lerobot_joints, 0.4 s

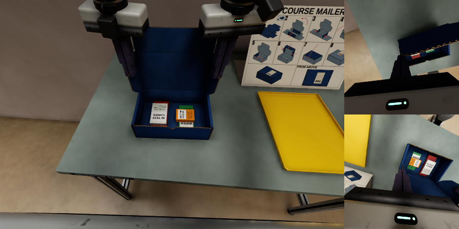R joints 122 22 -117 85 -61 79 44, 504 -115 206, 4 0 -100, -17 99 -1, 2. L joints 103 29 -90 87 99 -96 48, 504 131 206, 4 0 -100, -17 -99 -1, 2. Torso joints 387. Base. Head 2 54. Camera 142 2 497, 59 2 -81, 3 -100 0
{"right_j1.pos": 121.6, "right_j2.pos": 22.0, "right_j3.pos": -117.5, "right_j4.pos": 85.3, "right_j5.pos": -61.2, "right_j6.pos": 78.7, "right_j7.pos": 44.1, "right_grip.pos": 2, "left_j1.pos": 102.8, "left_j2.pos": 29.0, "left_j3.pos": -89.9, "left_j4.pos": 86.9, "left_j5.pos": 99.0, "left_j6.pos": -95.8, "left_j7.pos": 48.4, "left_grip.pos": 2, "t1.pos": 387.4, "forward.pos": 0.0, "left.pos": 0.0, "turn_left.pos": 0.0, "pan.pos": 1.6, "tilt.pos": 53.9}

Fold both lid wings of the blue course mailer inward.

{"right_j1.pos": 128.7, "right_j2.pos": 23.5, "right_j3.pos": -123.4, "right_j4.pos": 104.2, "right_j5.pos": -70.3, "right_j6.pos": 64.4, "right_j7.pos": 72.2, "right_grip.pos": 0, "left_j1.pos": 102.9, "left_j2.pos": 34.1, "left_j3.pos": -91.7, "left_j4.pos": 105.8, "left_j5.pos": 89.5, "left_j6.pos": -88.4, "left_j7.pos": 74.7, "left_grip.pos": 0, "t1.pos": 386.1, "forward.pos": 0.0, "left.pos": 0.0, "turn_left.pos": 0.0, "pan.pos": 1.7, "tilt.pos": 53.7}
